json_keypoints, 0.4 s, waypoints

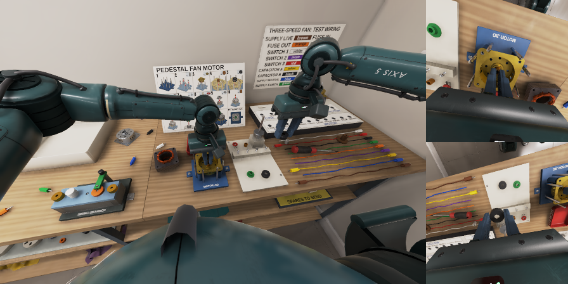R 398 -284 182, 1 0 -100, -1 100 0, 29. L 419 -48 68, 0 -1 -100, -1 100 -1, 6. Base. Head -10 45. Camera 109 -13 473, 70 -12 -71, -17 -99 0
{"right": {"points": [397.3, -283.9, 302.5, 398.2, -309.0, 182.6, 397.9, -259.9, 182.3]}, "left": {"points": [419.1, -46.7, 187.6, 419.2, -34.5, 67.5, 419.4, -60.8, 67.7]}, "base": [0.0, 0.0, 0.000], "head": [-0.166, 0.785]}

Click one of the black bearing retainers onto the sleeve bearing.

{"right": {"points": [398.9, -283.9, 301.8, 398.7, -294.8, 181.9, 398.7, -274.4, 181.7]}, "left": {"points": [417.3, -45.4, 167.8, 416.3, -32.1, 47.7, 416.5, -60.3, 47.9]}, "base": [0.2, 0.2, 0.000], "head": [-0.165, 0.785]}
